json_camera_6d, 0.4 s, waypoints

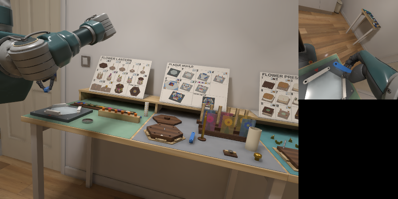R -557 -66 950, 0 97 23, -97 6 -25, 12, tips 15 31 125, 24 58 126, 6 59 126, -10 43 56, -22 42 51. Base. Camera 334, 10 -97 -20
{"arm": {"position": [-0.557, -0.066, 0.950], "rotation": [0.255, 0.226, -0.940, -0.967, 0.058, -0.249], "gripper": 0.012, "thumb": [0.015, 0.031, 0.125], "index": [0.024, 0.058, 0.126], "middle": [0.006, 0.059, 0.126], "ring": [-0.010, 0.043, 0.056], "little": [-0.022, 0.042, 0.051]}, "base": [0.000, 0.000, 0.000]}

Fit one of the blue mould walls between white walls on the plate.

{"arm": {"position": [-0.567, 0.010, 0.968], "rotation": [0.247, 0.230, -0.942, -0.969, 0.049, -0.242], "gripper": 0.000, "thumb": [0.018, 0.041, 0.122], "index": [0.022, 0.052, 0.124], "middle": [0.006, 0.056, 0.124], "ring": [-0.010, 0.042, 0.056], "little": [-0.021, 0.041, 0.052]}, "base": [0.000, 0.000, 0.000]}
